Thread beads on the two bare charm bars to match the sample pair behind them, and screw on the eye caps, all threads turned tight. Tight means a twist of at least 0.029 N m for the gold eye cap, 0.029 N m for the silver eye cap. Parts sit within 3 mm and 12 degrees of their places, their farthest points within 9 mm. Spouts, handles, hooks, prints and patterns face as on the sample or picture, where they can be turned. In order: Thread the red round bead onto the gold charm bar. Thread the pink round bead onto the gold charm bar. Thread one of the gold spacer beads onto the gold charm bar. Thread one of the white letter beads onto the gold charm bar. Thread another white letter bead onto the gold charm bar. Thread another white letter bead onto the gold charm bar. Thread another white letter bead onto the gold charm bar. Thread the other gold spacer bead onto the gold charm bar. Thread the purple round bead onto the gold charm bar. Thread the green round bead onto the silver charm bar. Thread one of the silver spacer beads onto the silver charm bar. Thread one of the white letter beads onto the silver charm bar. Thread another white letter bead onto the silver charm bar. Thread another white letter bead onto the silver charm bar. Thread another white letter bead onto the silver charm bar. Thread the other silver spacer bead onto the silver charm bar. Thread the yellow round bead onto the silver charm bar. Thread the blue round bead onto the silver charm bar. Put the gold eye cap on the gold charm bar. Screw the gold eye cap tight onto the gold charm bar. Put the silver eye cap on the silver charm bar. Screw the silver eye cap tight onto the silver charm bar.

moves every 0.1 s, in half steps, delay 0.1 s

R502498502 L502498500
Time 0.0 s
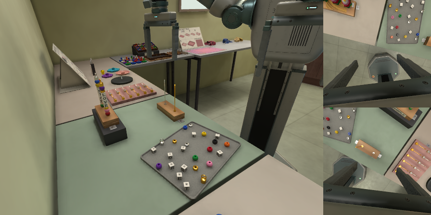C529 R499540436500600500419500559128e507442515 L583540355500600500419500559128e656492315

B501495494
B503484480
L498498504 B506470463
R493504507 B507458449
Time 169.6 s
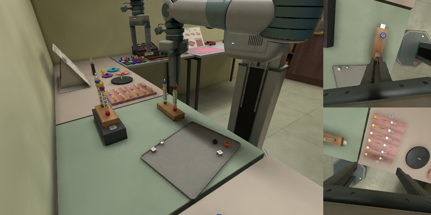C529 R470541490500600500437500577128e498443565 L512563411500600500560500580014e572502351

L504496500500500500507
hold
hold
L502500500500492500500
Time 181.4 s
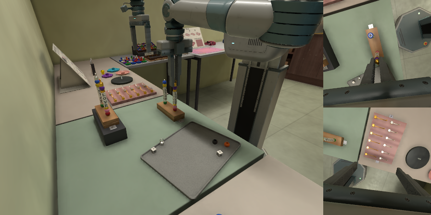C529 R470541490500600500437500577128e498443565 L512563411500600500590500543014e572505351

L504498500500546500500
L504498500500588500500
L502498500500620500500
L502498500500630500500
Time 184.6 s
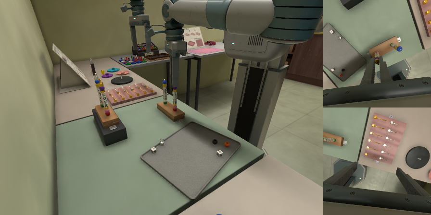C529 R470541490500600500437500577128e498443565 L512563411500600500491500600014e572503351

L504496502500598500500
L504496502500600500500
L504496502500594500500
L504496502500566500500
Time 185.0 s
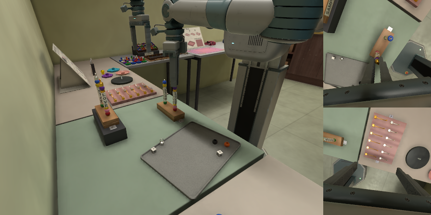C529 R470541490500600500437500577128e498443565 L512563411500600500553500585014e572502351

hold
hold
hold
hold
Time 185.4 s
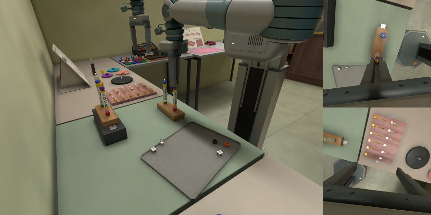C529 R470541490500600500437500577128e498443565 L512563411500600500560500580014e572502351

L504496502500500500510
L504496500500500500507
hold
hold
L502500500500492500500
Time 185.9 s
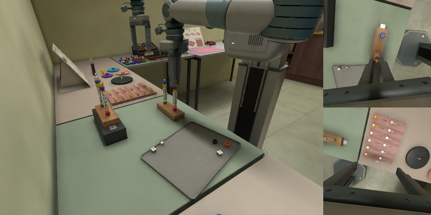C529 R471541490500600500437500577128e498443565 L512563411500600500560500580021e572502351

L502500500500454500500
L502498500500412500500
L504498500500382500500
L504498500500370502500
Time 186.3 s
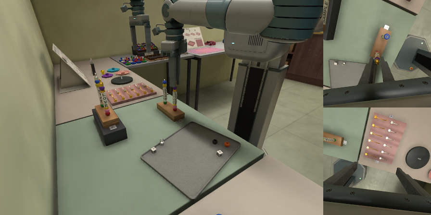C529 R470541490500600500437500577128e498443565 L512563411500600500523500597021e572502351

L504498500500366502500
L502498500500366500500
L502498500502366500500
L502498500502366500500
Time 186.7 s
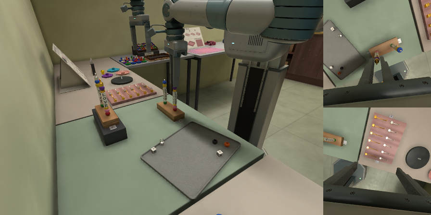C529 R470541490500600500437500577128e498443565 L512563411500600500454500589021e572503351

L504498500500364500500
L504498500500364500500
L504498500500366500500
L502498500500366500500
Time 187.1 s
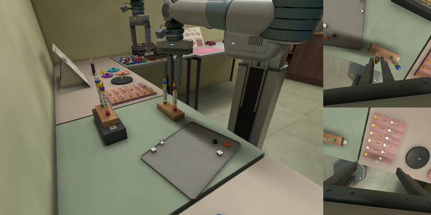C529 R470541490500600500437500577128e498443565 L512563411500600500402500518021e572503351

L502498500500366500500
L502498500500366500500
L504498502500366500500
L504498500500366500500
